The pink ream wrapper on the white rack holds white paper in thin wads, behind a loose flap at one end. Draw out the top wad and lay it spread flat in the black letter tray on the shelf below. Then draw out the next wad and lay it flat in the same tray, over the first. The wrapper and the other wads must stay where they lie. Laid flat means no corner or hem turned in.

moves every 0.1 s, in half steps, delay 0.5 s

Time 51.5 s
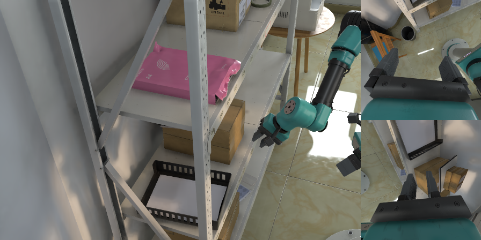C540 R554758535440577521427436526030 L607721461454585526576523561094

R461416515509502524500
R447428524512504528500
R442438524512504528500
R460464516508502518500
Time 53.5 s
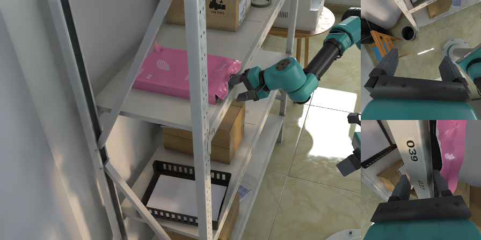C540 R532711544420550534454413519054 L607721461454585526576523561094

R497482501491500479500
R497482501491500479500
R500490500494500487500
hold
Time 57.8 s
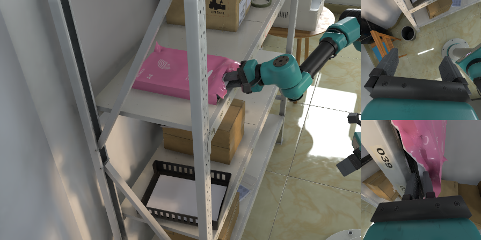C540 R527702547414537536466407514013 L607721461454585526576523561094

R501490498501500498500
R501494498505500507500
R503496499505500515500
R504496498506498517500
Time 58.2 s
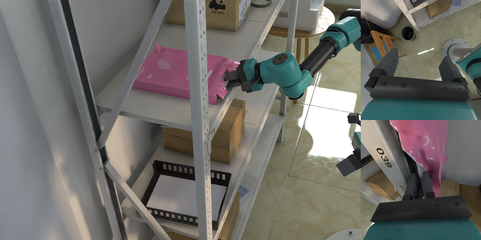C540 R527702547417542535461409517012 L607721461454585526576523561094

R505496496506498517500
R504496498
R503498499502500504500
hold
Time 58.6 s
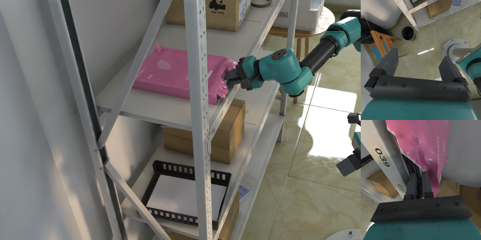C540 R527700547417542535461409516009 L607721461454585526576523561094

hold
hold
hold
hold
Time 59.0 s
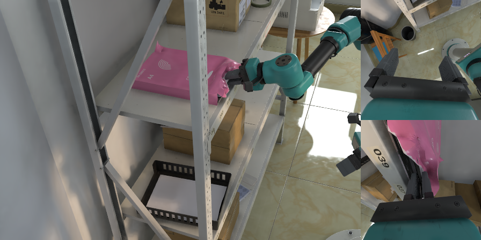C540 R528699546413533536469406513009 L607721461454585526576523561094

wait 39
R500500500499500502510
R500500500499500502504
R500500500499500497500
R500500500495500485500
R502500501491500476500
R503498499489500475500
R503498499491502476500
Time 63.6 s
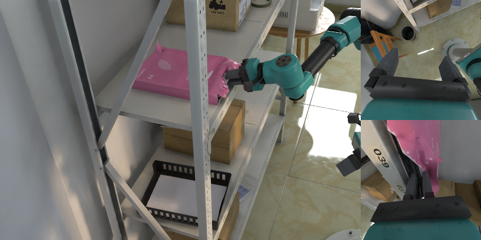C540 R528699546413533536470406513016 L607721461454585526576523561094

R503498499492502482500
R501498498495500485500
hold
hold
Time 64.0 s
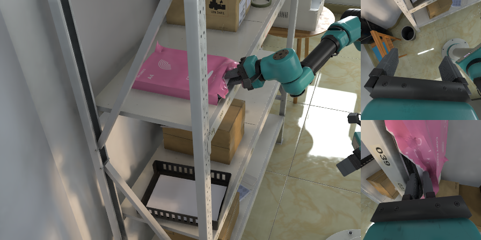C540 R528700546418545534458411517014 L607721461454585526576523561094

R502500501
hold
hold
R498500499500500500487
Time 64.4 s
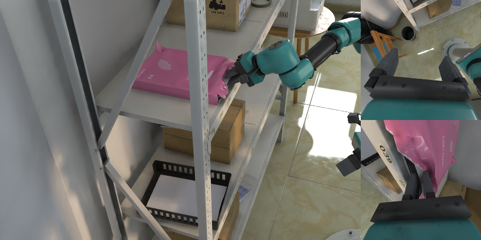C540 R528699546424557532447418522013 L607721461454585526576523561094

hold
R500500500
hold
hold
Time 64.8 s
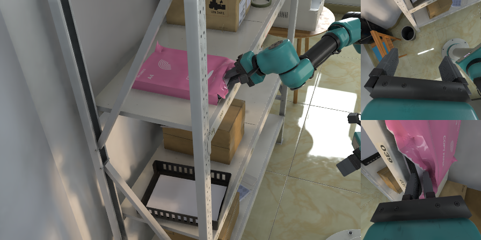C540 R529699546424557532447418522013 L607721461454585526576523561094

R505498499502500508500
R515498495509500521500
R518498492512500528500
R519498490512500530500
R519496490512500530500
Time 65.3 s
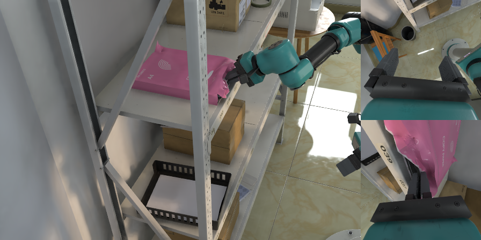C540 R528699546424557532447418522005 L607721461454585526576523561094

R519496490512498530500
R515496495509498521500
hold
hold
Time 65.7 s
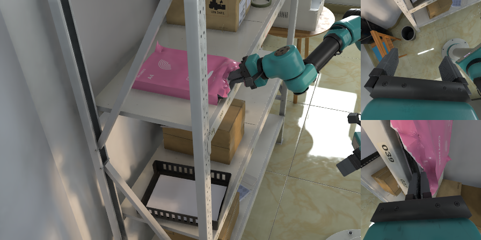C540 R531699545418546535458411517005 L607721461454585526576523561094

hold
R525484489502500504500
R550466478503500506500
R567454472
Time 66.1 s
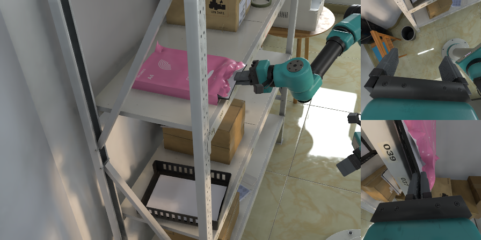C540 R535698544411525537477403510005 L607721461454585526576523561094

R571452469498500499500
R572444468499500495500
R568440470498500492500
R563434474495502488500
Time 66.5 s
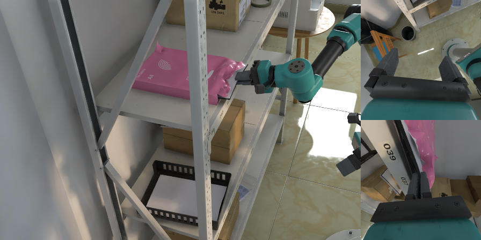C540 R536697543410524537478403509005 L607721461454585526576523561094

R558428476493502484500
R549422480491500479500
R537424484489500475500
R527436490487502474500
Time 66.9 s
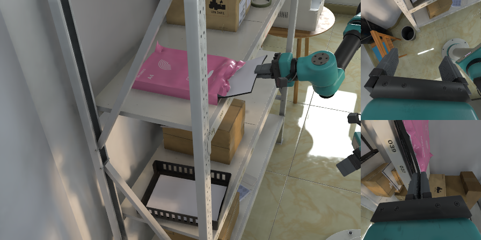C540 R551687536410525537477403509005 L607721461454585526576523561094

R517462491487500474500
R509516496491498476500
R506564497493496480500
R504596498494496483500
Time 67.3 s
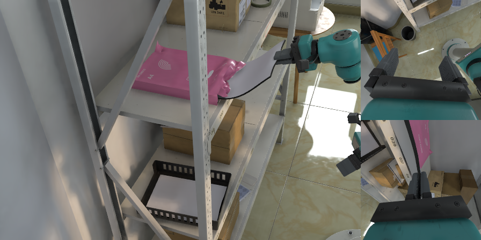C540 R564672531414537536466407514005 L607721461454585526576523561094

R504606498493496484500
R499610497495496488500
R495608493497496494500
R490608490499496497500
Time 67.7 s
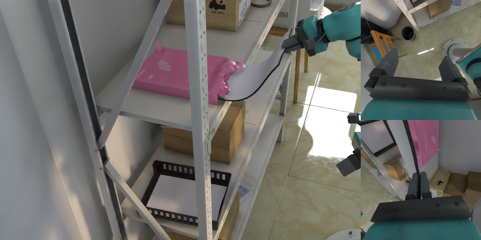C540 R568665529423556531448417521005 L607721461454585526576523561094

R485604489501496503500
R482606487501496505500
R482604487501496505500
R477600489504496509500
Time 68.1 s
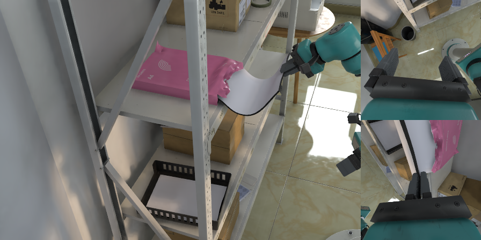C540 R569687529428565527439424523005 L607721461454585526576523561094

R470590492505496515500
R463582492506496522500
R459576495508496526500
R455576494510496527500
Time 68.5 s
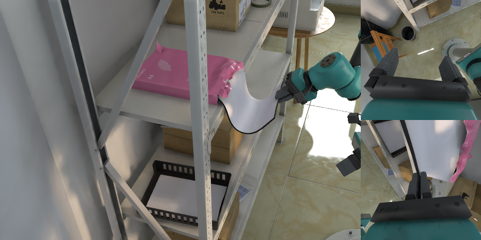C540 R566710526427563525440422521005 L607721461454585526576523561094

R459572495508496526500
R476542498503498518500
R491512499502500508500
hold
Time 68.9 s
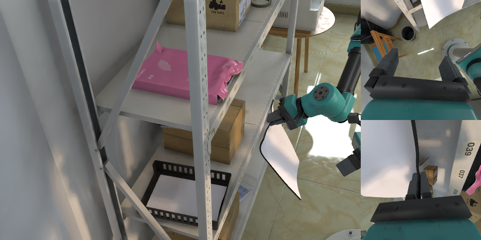C540 R559730524420554526449416517005 L607721461454585526576523561094

hold
R495500501
R459504511502500504500
R422506522502500508500
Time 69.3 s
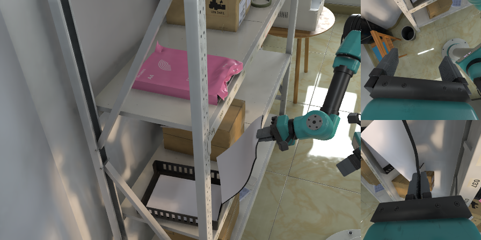C540 R551744523412539526463408511005 L607721461454585526576523561094

R404510525502498508500
R403508524504498509500
R404508525503498511500
R402508526503500511500
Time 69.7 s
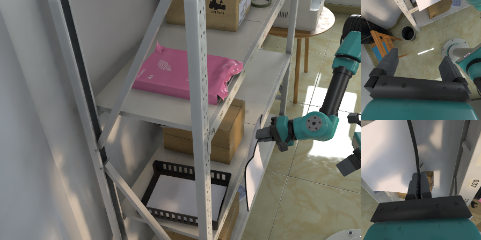C540 R550744523411538527464407511005 L607721461454585526576523561094

R403508527502500508500
R407510525502498508500
R412514525502498508500
R417522524502498508500
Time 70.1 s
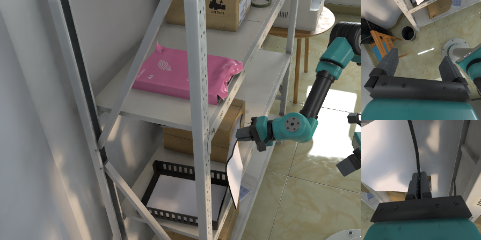C540 R532746528410534527468406509005 L607721461454585526576523561094

R424526523502500508500
R425530521
R426530520501500505500
R427528522501498505500
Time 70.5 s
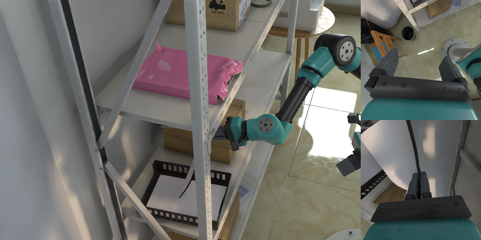C540 R511748534408528527473404508005 L607721461454585526576523561094

R424526523502498508500
R425520521502500508500
R425512521502500508500
R426504520504500509500
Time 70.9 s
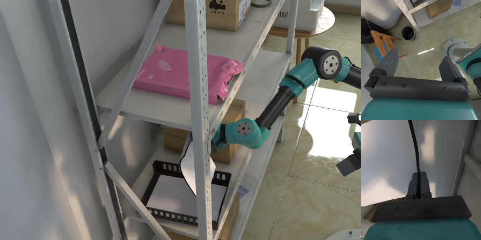C540 R493754538407525528476403507005 L607721461454585526576523561094

R437500517503500511500
R454500512503498511500
R459498511501496510500
R464510509
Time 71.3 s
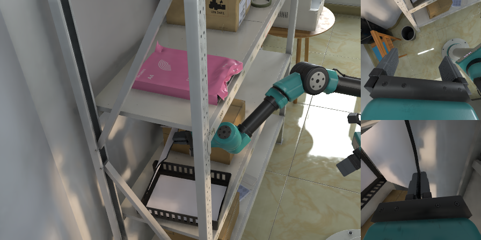C540 R477760543406521528480402506005 L607721461454585526576523561094

R478534506498496496500
R495556501496496486500
R510564499494502478500
R523562492494506474500
